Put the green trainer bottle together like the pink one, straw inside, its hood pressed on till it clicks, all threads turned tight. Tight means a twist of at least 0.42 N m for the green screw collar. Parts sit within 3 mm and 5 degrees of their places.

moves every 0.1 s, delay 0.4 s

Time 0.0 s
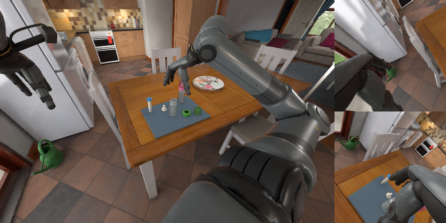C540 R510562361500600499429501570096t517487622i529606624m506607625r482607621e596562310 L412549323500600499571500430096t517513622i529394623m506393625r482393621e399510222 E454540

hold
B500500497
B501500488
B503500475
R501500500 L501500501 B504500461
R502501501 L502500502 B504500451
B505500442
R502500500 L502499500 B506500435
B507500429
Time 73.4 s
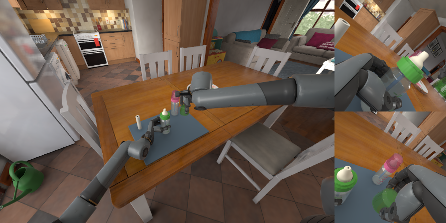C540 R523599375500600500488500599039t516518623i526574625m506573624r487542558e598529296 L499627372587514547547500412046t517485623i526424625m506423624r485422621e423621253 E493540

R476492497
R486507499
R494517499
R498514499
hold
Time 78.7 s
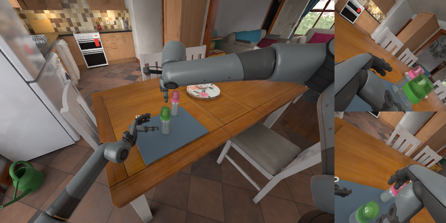C540 R498576373500600500488500599076t517500624i528593625m506593624r487541566e581519303 L479614361587515547547500412088t517505624i528402625m506401625r483401621e408618242 E493540

hold
hold
hold
hold
hold
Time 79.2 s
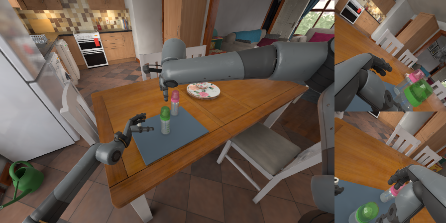C540 R498575373500600500488500599076t517500624i528593625m506593624r487541566e581519303 L475612359587514547547500412088t517505624i528402625m506401625r483401621e402615238 E493540

hold
hold
hold
hold
hold
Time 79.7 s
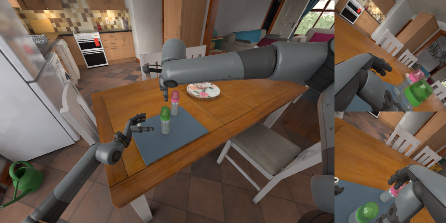C540 R498575373500600500488500599076t517500624i528593625m506593624r487541566e581519303 L475612359587514547547500412088t517505624i528402625m506401625r483401621e402615239 E493540

hold
hold
hold
hold
hold
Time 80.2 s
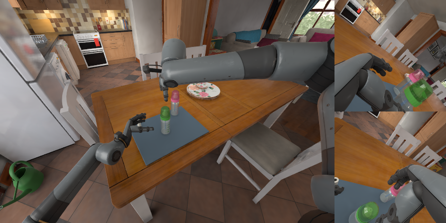C540 R498575373500600500488500599076t517500624i528593625m506593624r487541566e581519303 L475612359587514547547500412088t517505624i528402625m506401625r483401621e402615239 E493540

done
